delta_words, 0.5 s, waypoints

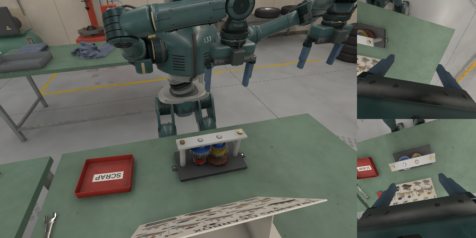R 136 269 497, 0 100 0, 98 0 21, 110. L 476 265 629, 0 100 0, 98 0 21, 110. Base. Camera 1443, -2 62 78, 100 3 0

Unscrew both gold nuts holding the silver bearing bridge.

R left 42 down 5 near 7 cw 35 close 59 L close 60 B500500500
